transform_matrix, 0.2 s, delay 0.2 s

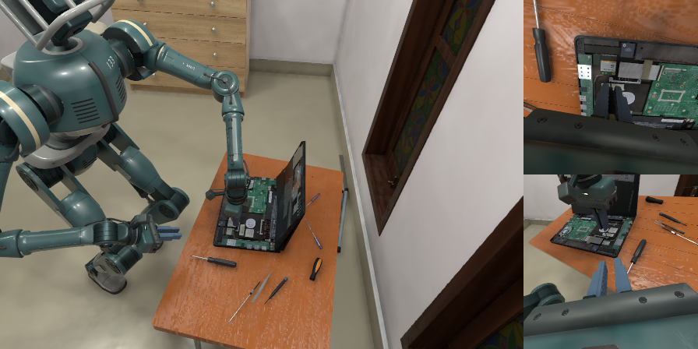R 393 -85 135, 52 71 -48, 80 -60 -1, 14. L 506 93 69, 1 1 -100, -25 97 0, 9. Base. Camera 894 -559 1069, -30 64 -71, 88 47 5
right matrix: 0.289 0.802 0.523 0.393 0.380 -0.598 0.706 -0.085 0.879 -0.006 -0.477 0.135; gripper: 0.014
left matrix: -0.969 -0.246 0.010 0.506 -0.246 0.969 0.007 0.093 -0.012 0.005 -1.000 0.069; gripper: 0.009
base: 0.000 0.000 0.000

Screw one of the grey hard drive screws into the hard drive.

right matrix: 0.289 0.802 0.523 0.393 0.379 -0.598 0.706 -0.085 0.879 -0.006 -0.477 0.134
left matrix: -0.330 -0.944 0.006 0.505 -0.944 0.330 0.008 0.093 -0.010 -0.003 -1.000 0.069; gripper: 0.000
